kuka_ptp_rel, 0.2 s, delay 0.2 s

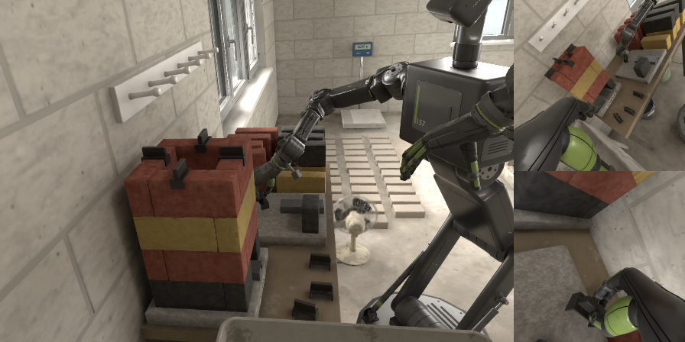R joints 50 58 -74 103 22 -68 57, 502 -352 119, -1 -33 -94, 100 -8 2, 7, tips 15 36 124, 24 57 126, 6 59 125, -10 43 56, -22 41 51. L joints 91 84 -59 117 117 -82 -16, 355 298 456, 0 -1 -100, -57 82 -1, 96, tips 15 12 123, 21 -106 124, 4 -106 125, -13 -107 122, -28 -104 102. Torso joints 458. Base. Camera 882 799 813, -27 -85 -44, -94 34 -7

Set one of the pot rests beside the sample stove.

R: PTP_REL {A1 0.62, A2 -9.47, A3 -0.27, A4 -3.55, A5 -1.98, A6 -8.95, A7 4.89}
R: GRIP(0.0)
